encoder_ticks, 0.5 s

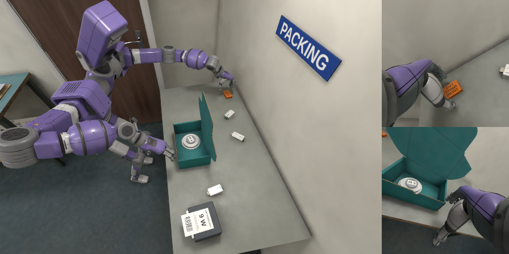R joints 39 113 -17 138 64 -44 62, 414 -312 139, 0 0 -100, 100 0 0, 96, tips 15 -12 123, 21 106 124, 4 106 125, -13 107 122. L joints 111 29 -76 54 51 -65 49, 738 255 80, -1 0 -100, -94 -34 1, 64, tips 15 -7 125, 21 -86 126, 4 -87 125, -12 -87 122. Torso joints 360. Base. Camera 621 -700 848, -9 62 -78, 99 10 -4
2494,3333,1851,3624,2778,1550,2756,96,15,-12,123,21,106,124,4,106,125,-13,107,122,3305,2383,1181,2662,2626,1303,2605,64,15,-7,125,21,-86,126,4,-87,125,-12,-87,122,360,0,0,2048

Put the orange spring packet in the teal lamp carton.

2495,3334,1851,3623,2780,1551,2755,96,15,-12,123,21,106,124,4,106,125,-13,107,122,3318,2326,1186,2512,2640,1355,2539,64,15,-7,125,21,-86,126,4,-87,125,-12,-87,122,360,0,0,2048
